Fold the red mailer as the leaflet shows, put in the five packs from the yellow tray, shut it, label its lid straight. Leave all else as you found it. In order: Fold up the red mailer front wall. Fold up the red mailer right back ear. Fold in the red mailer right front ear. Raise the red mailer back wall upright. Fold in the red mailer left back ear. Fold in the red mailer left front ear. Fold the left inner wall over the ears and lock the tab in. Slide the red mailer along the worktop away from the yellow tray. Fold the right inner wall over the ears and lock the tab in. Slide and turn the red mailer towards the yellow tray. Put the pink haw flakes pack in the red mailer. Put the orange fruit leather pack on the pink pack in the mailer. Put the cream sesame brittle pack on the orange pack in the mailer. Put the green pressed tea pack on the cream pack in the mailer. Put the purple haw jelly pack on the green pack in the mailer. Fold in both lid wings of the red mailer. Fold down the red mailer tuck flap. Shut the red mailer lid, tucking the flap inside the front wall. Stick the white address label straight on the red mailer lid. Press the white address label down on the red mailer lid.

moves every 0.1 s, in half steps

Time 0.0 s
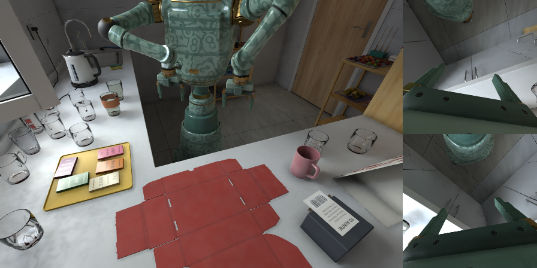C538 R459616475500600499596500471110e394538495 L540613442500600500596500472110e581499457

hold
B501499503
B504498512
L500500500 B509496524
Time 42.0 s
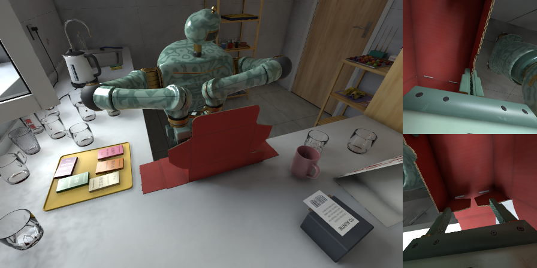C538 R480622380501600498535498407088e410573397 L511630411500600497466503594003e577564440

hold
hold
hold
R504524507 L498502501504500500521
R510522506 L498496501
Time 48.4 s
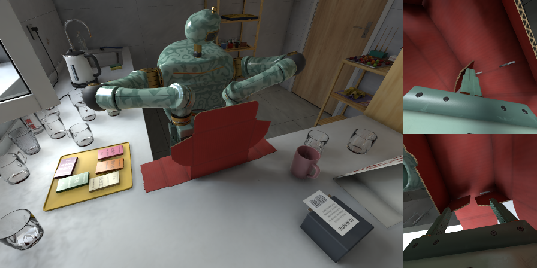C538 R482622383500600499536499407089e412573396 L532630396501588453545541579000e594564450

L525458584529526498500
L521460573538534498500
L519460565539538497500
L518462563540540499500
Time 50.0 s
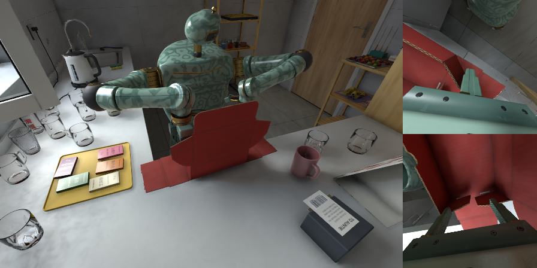C538 R482622383500600499536499407089e412573396 L542634421491600497577509563000e607565461

L497500443499500503500e480496479
L484500445497500506500e481504478
L473500449495500512500e483514477
L459502458494500514500
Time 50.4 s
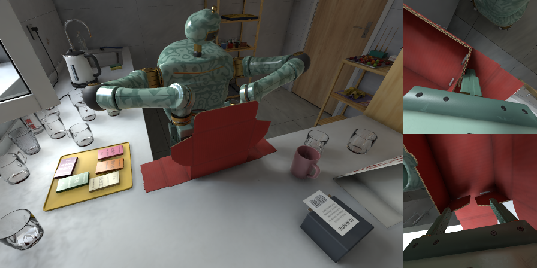C538 R482622383500600499536499407089e412573396 L538634410486599495577515563000e603566456

L450500466493500517500
L444500480493500517500
L442500493493500517500
L443500508492500518500
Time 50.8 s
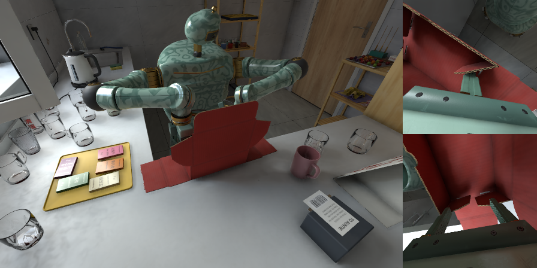C538 R482622383500600499536499407089e412573396 L526634407474596490574526562000e600570452

L449500516493500517500
L468500513495500512500
L493498504
L530482497
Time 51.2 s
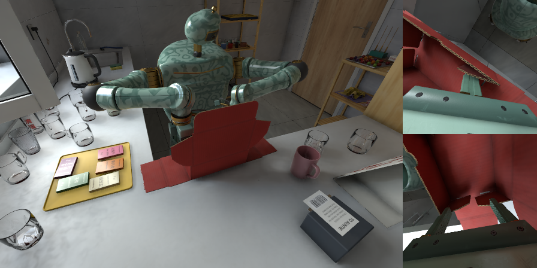C538 R482622383500600499536499407089e412573396 L521634409467594487572533561000e601573452

L562462494
L576450502496500500500
L575450512491500500500
L571448523488500502500
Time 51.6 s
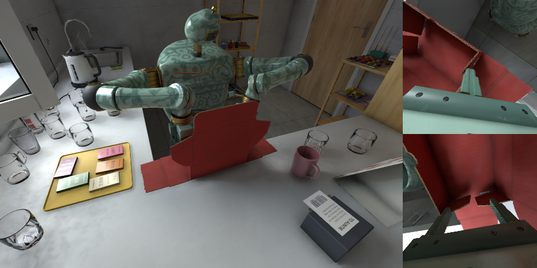C538 R482622383500600499536499407089e412573396 L537623411467593482572537559000e610569463

L564452527486498503500
L540470519
L514490506497500499500
hold
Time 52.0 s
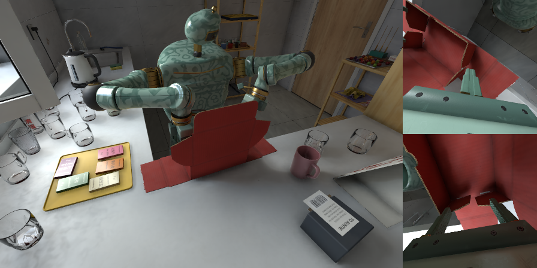C538 R482622383500600499536499407089e412573396 L544618414466591477571541557000e617569475

hold
hold
L538504520493500499540
L578510540484500500540
L595512551481500499539
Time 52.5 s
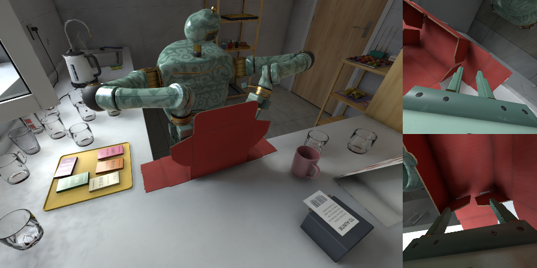C538 R482622383500600499536499407089e412573396 L552618418466590472571544555040e622571485

L593512550483500498500
L593514550483498498500
L592520548483498498500
L579544542486500499500
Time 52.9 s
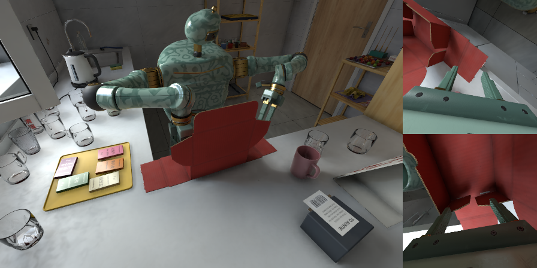C538 R482622383500600499536499407089e412573396 L572621429467585459571551549055e628581513

L562570530490500498500
L538590516495500498500
L520596507
L508562502
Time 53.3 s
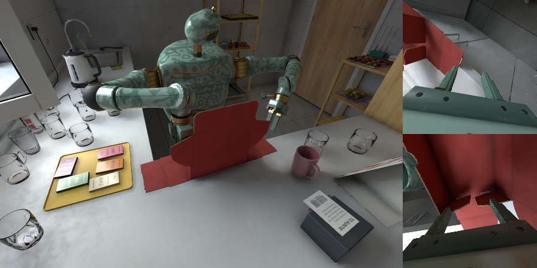C538 R482622383500600499536499407089e412573396 L581639434467583455572553546055e627588525

L503524501
hold
hold
hold
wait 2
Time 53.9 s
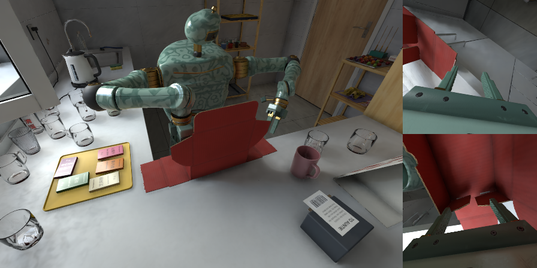C538 R482622383500600499536499407089e412573396 L581642434468583455572553546055e626588525

L501498497
hold
hold
hold
L495528496
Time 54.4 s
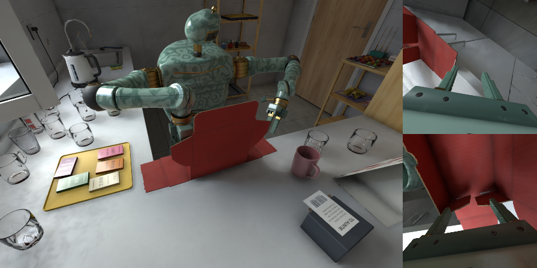C538 R482622383500600499536499407089e412573396 L581641434468583455572553546055e626588525

L492554493
L489566492
L488560491
L480540484e506502465
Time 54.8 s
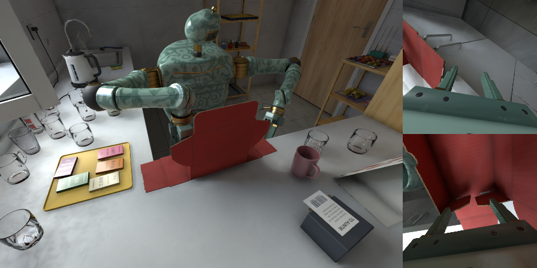C538 R482622383500600499536499407089e412573396 L579654433468583455572552546055e627590521

L473512478e505494459
L473474480e503490471
L478444489e501488488
L479428491e501482493
